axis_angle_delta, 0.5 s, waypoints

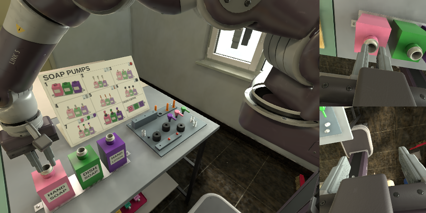R 349 -273 362, 0 -1 -100, 0 -100 1, 94. L 428 559 146, 0 1 -100, -1 -100 -1, 19. Base. Camera 35 536 519, 59 -59 -55, -68 -73 5

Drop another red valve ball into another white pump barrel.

right position: 0.0 -0.1 0.0; rotation: 0.97 -0.22 0.03 0.1
left position: -2.3 -14.2 2.0; rotation: -0.97 -0.22 0.03 0.2; gripper: 2.4
base: 0.0 0.0 0.0
